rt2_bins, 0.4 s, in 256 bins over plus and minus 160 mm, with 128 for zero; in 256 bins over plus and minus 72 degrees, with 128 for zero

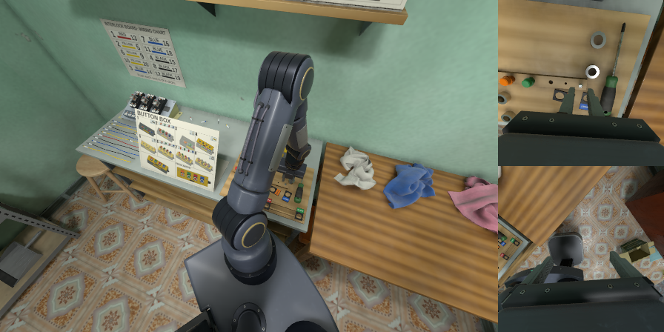R 375 -240 1176, 0 0 -100, 0 -100 0, 110. L 369 333 848, 0 0 -100, 64 -77 0, 23. Base. Head 60 55. Camera 8 62 1557, 29 49 -82, 86 -50 0

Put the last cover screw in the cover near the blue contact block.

0 128 128 128 128 128 128 0 128 129 107 128 128 128 201 128 128 128 128 128
